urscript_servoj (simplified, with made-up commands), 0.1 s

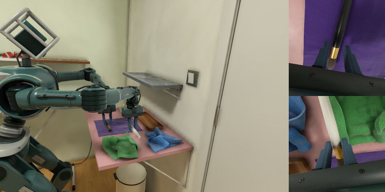R joints 98 39 -102 86 94 -82 -43, 533 -206 80, 5 -1 -100, -100 0 -5, 22. L joints 95 13 -102 96 88 -78 -6, 433 -8 40, 9 0 -100, 100 0 9, 29. Torso joints 331. Base. Camera 230 -996 490, 40 88 -26, 91 -40 7
right: servoj([1.7100, 0.6764, -1.7737, 1.5051, 1.6431, -1.4318, -0.7582])
right: rq_move(204)
left: servoj([1.6534, 0.2299, -1.7876, 1.6826, 1.5377, -1.3535, -0.1117])
left: rq_move(187)
set_torso([0.331])
set_base([0.000, 0.000, 0.0000])

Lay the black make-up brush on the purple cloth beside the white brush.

right: rq_move(210)
left: servoj([1.6816, 0.2335, -1.7704, 1.6866, 1.5682, -1.3745, -0.1176])
set_base([0.000, 0.000, -0.0001])
